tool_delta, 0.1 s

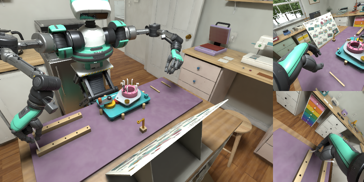R -354 453 322, 0 100 1, -78 1 -63, 0, tips 15 38 124, 17 53 125, 6 44 65, -10 41 59, -22 41 53. L 205 381 771, -37 88 -29, -21 23 95, 31, tips 15 -24 124, 23 -69 125, 6 -70 125, -10 -40 66, -22 -39 60. Base. Camera 558, 2 57 82, 100 -4 0

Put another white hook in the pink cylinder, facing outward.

R499479478499500486500t501506498i501494497m500501499r500501499l500500500 L500500500500500500501t500500500m500499500r500500500l500500500 B500500500
